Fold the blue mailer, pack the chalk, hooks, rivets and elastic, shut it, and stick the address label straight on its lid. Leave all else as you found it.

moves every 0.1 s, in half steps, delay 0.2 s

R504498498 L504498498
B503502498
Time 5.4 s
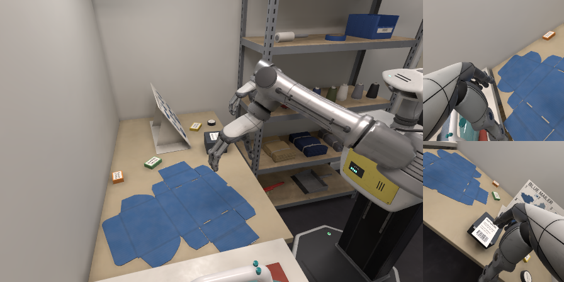C531 R542625530500600500406500467104t509490633i525612635m507613635r489613631e623628578 L516603391500600500594500533104t509510633i525388635m506387635r489387631e599569337

B512508492
B524515485
B535521479
B543526474
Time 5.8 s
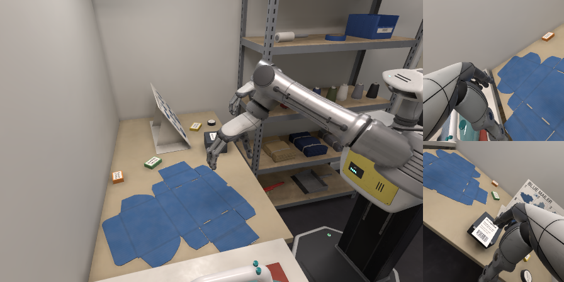C531 R542625529500600500405500468104t509490633i525612635m507613635r489613631e623628576 L513602392500600499595500532104t509510633i525388635m506387635r489387631e596569336

R499498498 B548530470
B551531468
B550530468
B546528471
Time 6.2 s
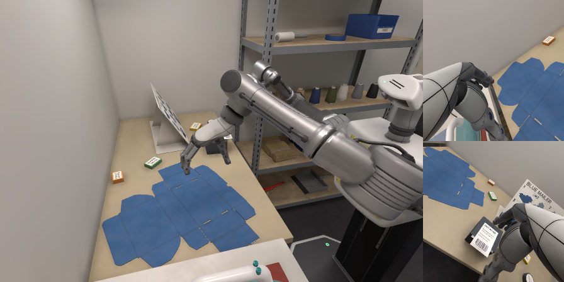C531 R535625522500600500403500476104t509490633i525612635m507613635r489613631e621628564 L494603387500600500597500524104t509510633i525388635m506387635r489387631e575569326

B540524475
B531519481
B520512488
B508505495
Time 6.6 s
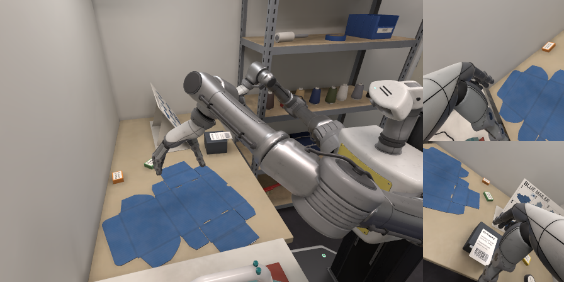C531 R528625517500600500401500485104t509490633i525612635m507613635r489613631e617628550 L477603386500600500599500515104t509510633i525388635m506387635r489387631e551569318

hold
hold
hold
hold
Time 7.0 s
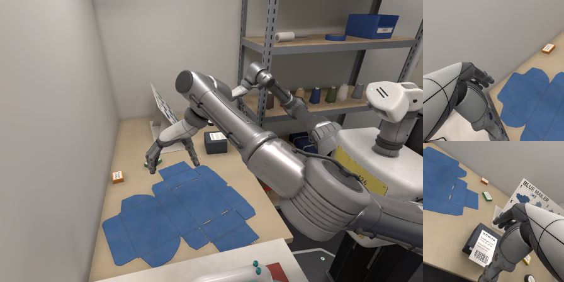C531 R528625516500600500401500486104t509490633i525612635m507613635r489613631e616629547 L474603386500600500599500514104t509510633i525388635m506387635r489387631e545569316

hold
hold
hold
hold
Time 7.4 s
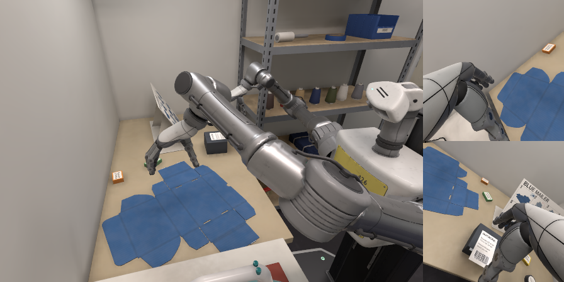C531 R527625516500600500401500486104t509490633i525612635m507613635r489613631e616628547 L474603386500600500599500514104t509510633i525388635m506387635r489387631e545569316

hold
hold
R504494498 L504494498
R504488498e500488500 L504488498e498492505
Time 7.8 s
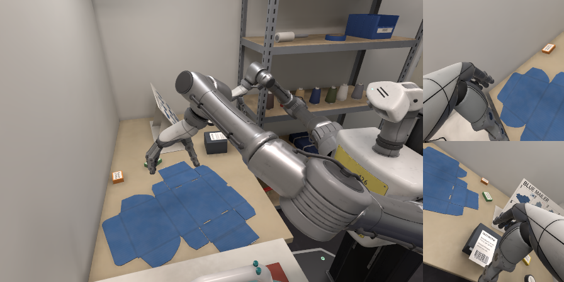C531 R527625516500600500401500486104t509490633i525612635m507613635r489613631e616628547 L474603386500600500599500514104t509510633i525388635m506387635r489387631e545569316

R502480499e500480500 L504480498e497484503
R501474497e498474501 L503474497e497478503
R503468497e498470501 L501470497e497472503
R504460498e500462500 L502462499e498466505
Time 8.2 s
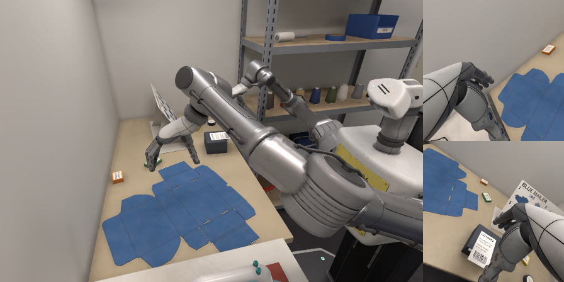C531 R527622516500600500401500486104t509490633i525612635m507613635r489613631e616626547 L474600386500600500599500514104t509510633i525388635m506387635r489387631e545567316

R504456498e498458501 L504456498e498462505
R504450498e496454500 L504450498e500458506
R501446497e496450500 L503446497e500456506
R501450497e496454502 L503452497e498460505
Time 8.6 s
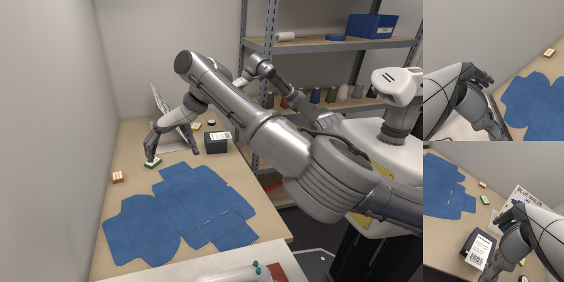C531 R527613516500600500401500486104t509490633i525612635m507613635r489613631e616618547 L474591386500600500599500514104t509510633i525388635m506387635r489387631e545559316

R504458498e500458500 L504458498e498462505
R504460498e500460500 L504460498e498462505
R502458499e498460501 L504458498e498462505
R501460497e498460501 L504460498e498464505
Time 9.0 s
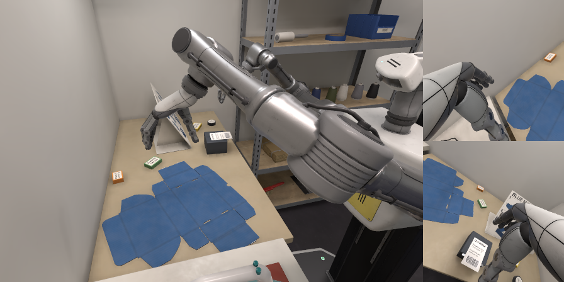C531 R527603516500600500401500486104t509490633i525612635m507613635r489613631e616608547 L474581386500600500599500514104t509510633i525388635m506387635r489387631e545549316

R503462497e500462500 L502462499e498466505
R503458497e500460500 L501460497e498464505
R504458498e498460501 L503460497e497462503
R504456498e498458501 L504456498e497462503
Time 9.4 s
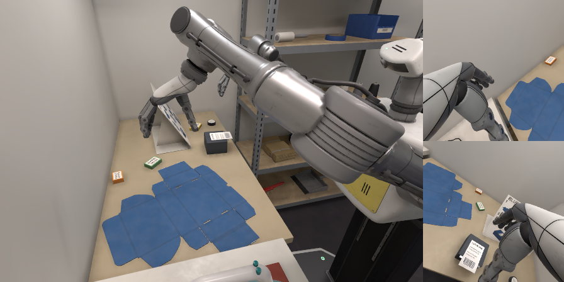C531 R527595516500600500401500486104t509490633i525612635m507613635r489613631e616600547 L474573386500600500599500514104t509510633i525388635m506387635r489387631e545541317

R504458498e500458500 L504458498e498462505
R504460498e500460500 L504460498e498464505
R501460497e498460501 L503460497e498464505
R501460497e498460501 L503460497e498464505
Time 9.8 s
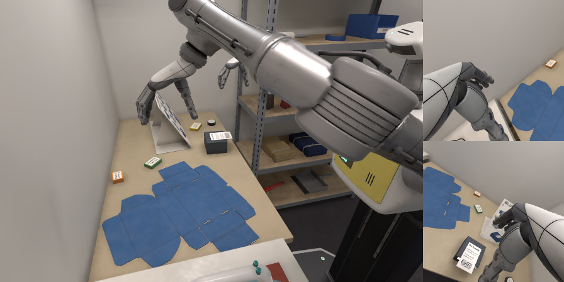C531 R527587516500600500401500486104t509490633i525612635m507613635r489613631e616591547 L474565386500600500599500514104t509510633i525388635m506387635r489387631e545532317

R503460497e498460501 L503460497e498464505
R504458498e498460501 L504460498e498464505
R504458498e498460501 L504460498e498464505
R504460498e498460501 L504460498e498464505
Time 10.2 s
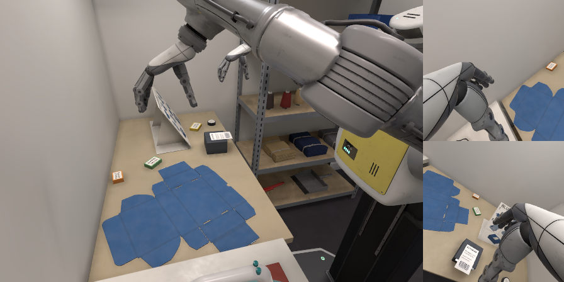C531 R527577516500600500401500486104t509490633i525612635m507613635r489613631e616582547 L474555386500600500599500514104t509510633i525388635m506387635r489387631e545523316

R503460497e500460500 L504460498e498464505
R503460497e500460500 L503460497e498464505
R504460498e498462501 L503462497e498466505
R504464498e500466500 L503464497e497468503
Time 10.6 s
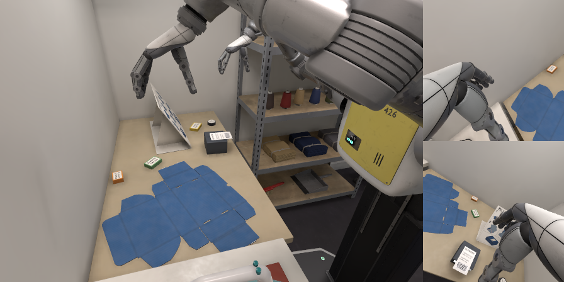C531 R527570516500600500401500486104t509490633i525612635m507613635r489613631e616574547 L474548386500600500599500514104t509510633i525388635m506387635r489387631e545515317

R503462497e498462501 L504462498e496466506
R503460497e498460501 L504460498e498464505
R504458498e498460501 L504458498e498464505
R504458498e498458501 L503458497e498464505
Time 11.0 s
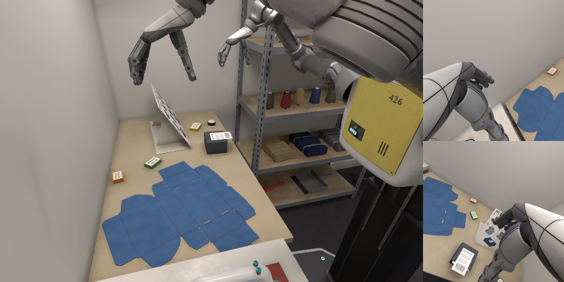C531 R527562516500600500401500486104t509490633i525612635m507613635r489613631e616566547 L474540386500600500599500514104t509510633i525388635m506387635r489387631e545507316

R504462498e500460500 L503462497e498464505
R503462497e500462500 L503464497e497466503
R501458497e498460501 L504460498e498464505
R502458499e498458501 L504458498e498464505
